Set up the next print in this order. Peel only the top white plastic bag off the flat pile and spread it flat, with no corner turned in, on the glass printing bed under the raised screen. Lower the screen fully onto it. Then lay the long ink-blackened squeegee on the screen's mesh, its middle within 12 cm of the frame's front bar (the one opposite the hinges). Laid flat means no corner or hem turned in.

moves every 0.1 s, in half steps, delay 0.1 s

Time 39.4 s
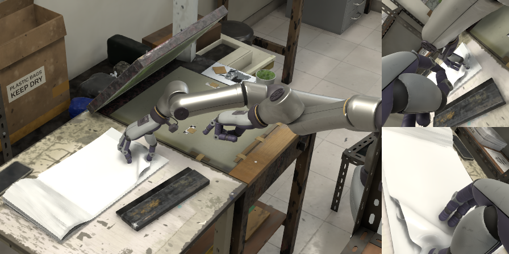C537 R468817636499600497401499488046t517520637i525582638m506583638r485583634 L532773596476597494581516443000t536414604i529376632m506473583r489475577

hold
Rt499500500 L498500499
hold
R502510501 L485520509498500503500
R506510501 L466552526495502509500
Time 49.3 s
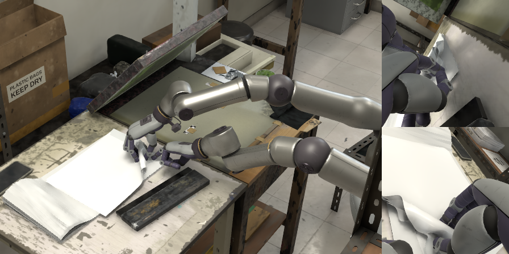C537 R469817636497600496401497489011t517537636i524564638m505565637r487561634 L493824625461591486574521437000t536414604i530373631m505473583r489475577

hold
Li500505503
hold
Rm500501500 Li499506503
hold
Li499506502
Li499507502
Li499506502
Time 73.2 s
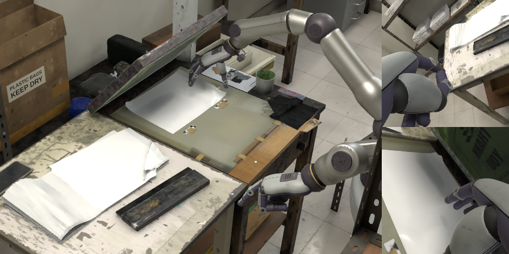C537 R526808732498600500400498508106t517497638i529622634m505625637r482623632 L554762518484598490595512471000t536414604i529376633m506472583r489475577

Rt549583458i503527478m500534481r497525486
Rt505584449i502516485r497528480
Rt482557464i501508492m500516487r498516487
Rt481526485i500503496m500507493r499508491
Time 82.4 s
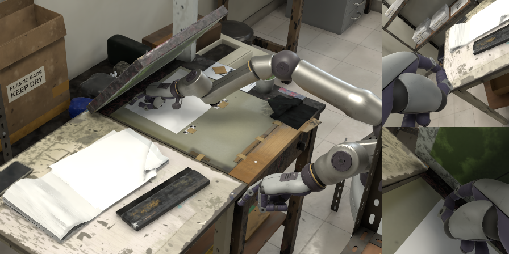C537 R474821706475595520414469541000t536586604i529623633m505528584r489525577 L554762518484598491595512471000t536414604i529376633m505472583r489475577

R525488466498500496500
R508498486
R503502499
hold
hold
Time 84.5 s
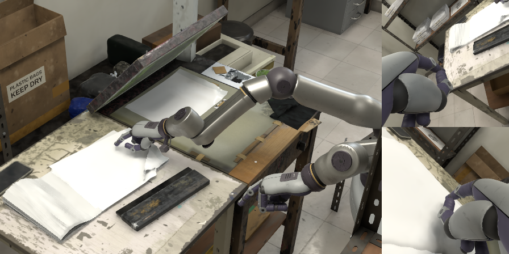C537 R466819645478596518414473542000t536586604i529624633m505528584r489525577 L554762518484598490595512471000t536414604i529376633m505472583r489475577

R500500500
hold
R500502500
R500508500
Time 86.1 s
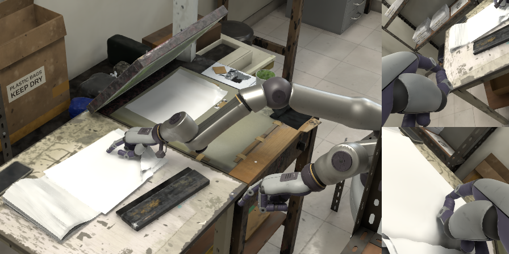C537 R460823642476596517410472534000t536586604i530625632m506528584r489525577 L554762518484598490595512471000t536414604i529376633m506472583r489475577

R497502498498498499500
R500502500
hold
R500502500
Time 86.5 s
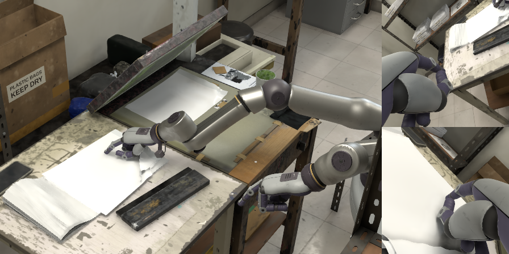C537 R459823642476596516409472532000t536586604i529624632m505528584r489525577 L554762518484598490595512471000t536414604i529376633m506472583r489475577

R498502496i500497502
R495498492
R497474493501502498500
R503448495
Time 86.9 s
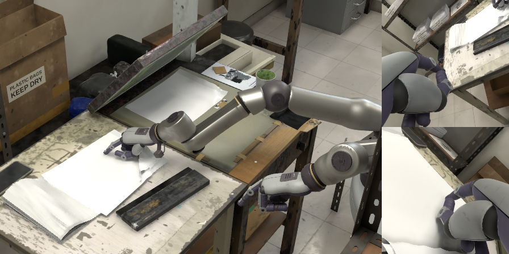C537 R458822641476596515409472532000t536586604i529623634m505528584r489525577 L554762518484598490595512471000t536414604i529376633m506472583r489475577

R515424495502504501500i500501499
R526418495501504503500i500502499
R537412492500506504500i500502499
R544410494500506504500
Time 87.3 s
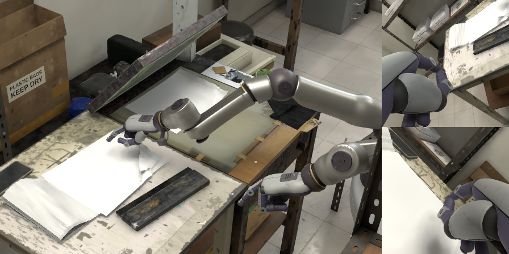C537 R463804640475595517411470535000t536586604i529623633m505528584r489525577 L554762518484598491595512471000t536414604i529376633m505472583r489475577

R546410493501504503500
R547412496501506503500
R546412493501506503500
R546412493501506503500
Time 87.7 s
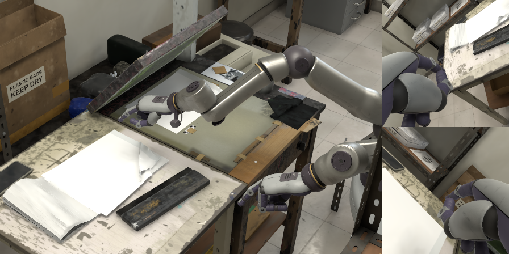C537 R473784638472594518414467538000t536586604i529624633m505528584r489525577 L554762518484598491595512471000t536414604i529376633m505472583r489475577

R546414493501504503500
R546412493501504503500
R545410495501506503500
R546412498501506503500
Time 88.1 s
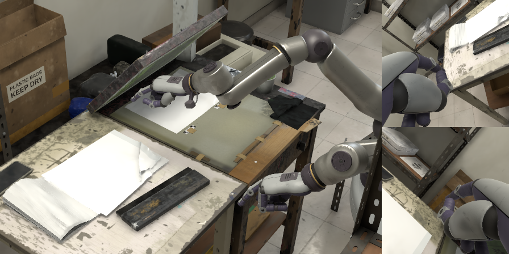C537 R484765637470593519416464541000t536586604i529624633m506528584r489525577 L554762518484598491595512471000t536414604i529376633m505472583r489475577

R547418515501506503500
R550424533501506503500
R547440554501506503500
R542454573501506503500
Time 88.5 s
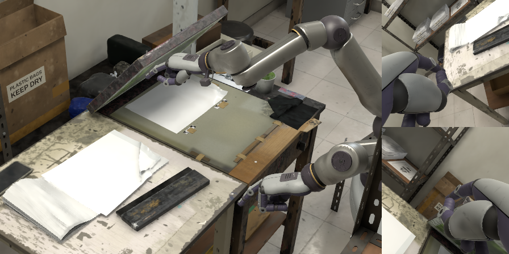C537 R494749643468592521419462545000t536586604i529624633m505528584r489525577 L554762518484598491595512471000t536414604i529376633m505472583r489475577

R540464585499506502500
R538468587499504502500
R538472587499504502500
R537472588501506503500
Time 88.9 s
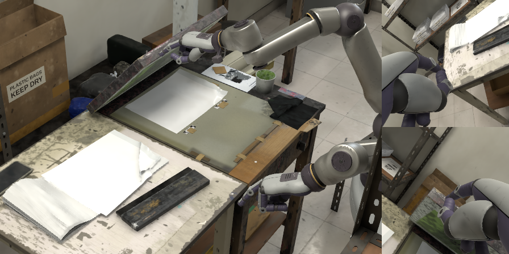C537 R503742662468592522421461548000t536586604i529624633m506528584r489525577 L554762518484598491595512471000t536414604i529376633m505472583r489475577

R537472588
R537472588500504500500
R539472589499506502500
R537472588499506502500
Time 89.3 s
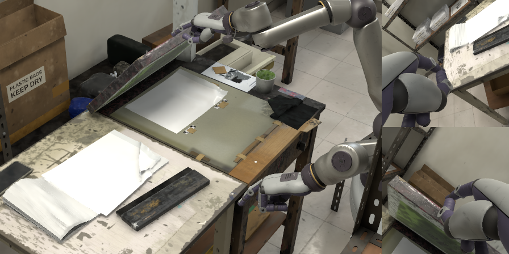C537 R511736681467592523424460551000t536586604i529624633m506528584r489525577 L554762518484598491595512471000t536414604i529376633m505472583r489475577

R537470588501506503500
R534472582
R524484550500502500500
R508494517500502500500
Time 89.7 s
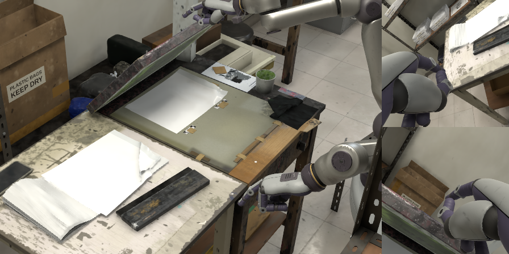C537 R518730698467591523425459553000t536586604i529624633m506528584r489525577 L554762518484598491595512471000t536414604i529376633m505472583r489475577

hold
hold
hold
Rt500493508i500499500m500501505r500500501
Rt497473525i500496502m500514528r500504516
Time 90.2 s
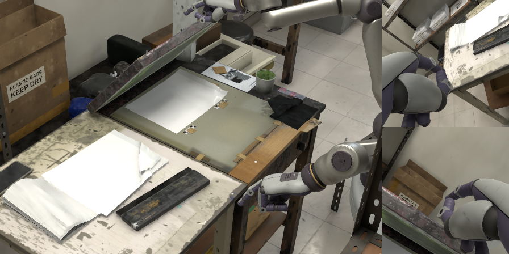C537 R518730698467591524426459553000t536585604i529624633m505528584r489525577 L554762518484598490595512471000t536414604i529376633m506472583r489475577

Rt490432534i499494503m500545548r498530547
Rt484422525i499493504m500575546r495567555
Rt486438508m500569525r493584536
Rt490465497
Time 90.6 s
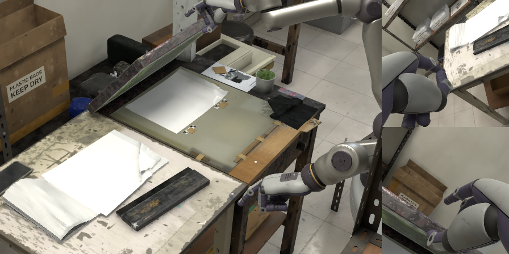C537 R518730698467591524426459553069t524515640i529617636m505585637r487570632 L554762518484598490595512471000t536414604i529376633m505472583r489475577

Rt495480495m500518499
Rt497489497m500508499r499509498
hold
hold
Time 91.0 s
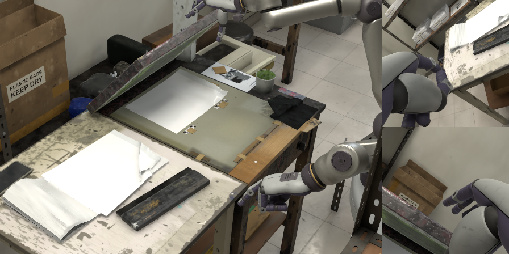C537 R518730698467591524426459553106t517489636i528615637m505614638r482615634 L554762518484598490595512471000t536414604i529376633m505472583r489475577

hold
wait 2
R487506525t500510502i500496501m500496500r500496500
R474514547t500515502i499490501m500490500r501491500
R468526548t500516501i499487500m500488500r501488500
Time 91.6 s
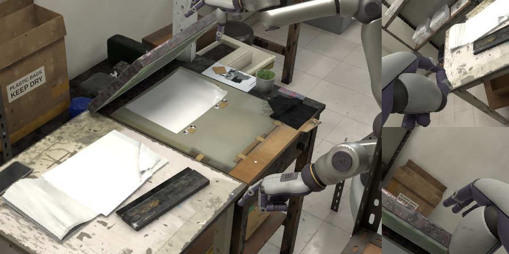C537 R515732703467591524426459553099t517496637i528611638m506611638r483612634 L554762518484598490595512471000t536414604i529376633m505472583r489475577

R470532533t500511500i499489500m500488500r501488500
R467538527t500509500i499489500m500488500r501488500
R467540524t500506500i500495500m500489500r501489500
R468542522i500496500m500495500r500495500
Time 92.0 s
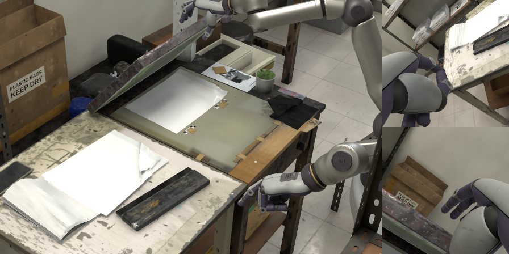C537 R509738709467591524426459553073t517508637i527597638m505598638r484598634 L554762518484598491595512471000t536414604i529376633m506472583r489475577

R473538521i500496500m500497500r500497500
R497536505500500500500i500499500
R522534483498500499500t500507500i500497500m500497500
R542540469497500498500t500499500i500499500m500499500r500499500
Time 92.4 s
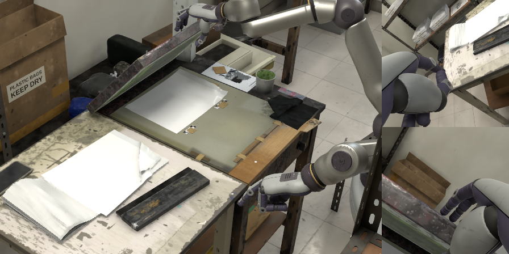C537 R506747711467591524426459553067t517511637i526594638m505593638r484593634 L554762518484598491595512471000t536414604i529376633m505472583r489475577

R553554462494500494500t500504500i500496500m500497500
R557560460495500492500t500497500i500497500m500498500
R554564461495500492500
R551566463494500491500i500497500m500497500
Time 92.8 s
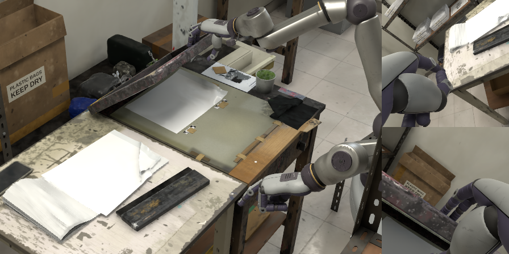C537 R517758703470593522425463554065t517513637i526594638m505594638r484593634 L554762518484598491595512471000t536414604i529376633m506472583r489475577

R549568466494500491500i500496500
R545572469494500491500
R541574471494500491500i500496500m500497499
R537576474494500491500m500497499
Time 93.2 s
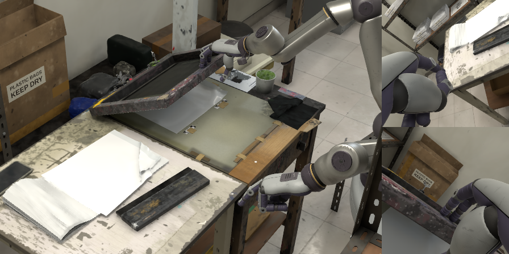C537 R528775695476595518423470556066t517511637i526593638m506593638r484593634 L554762518484598491595512471000t536414604i529376633m505472583r489475577

R535578477494500494500m500497499
R531582479495500492500
R529582480494500491500i500497500
R522580483494500491500
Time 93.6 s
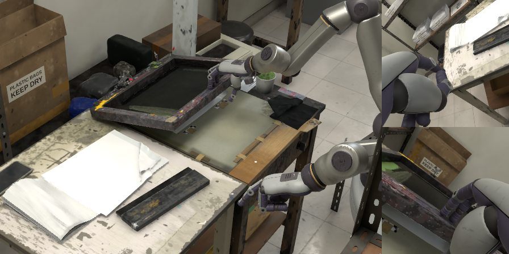C537 R534792690480597514421475557064t517511637i526592638m505592637r484593634 L554762518484598491595512471000t536414604i529376633m505472583r489475577

R517576487495500492500
R515568491496500495500
R510556495496500495500m500499501
R507542497
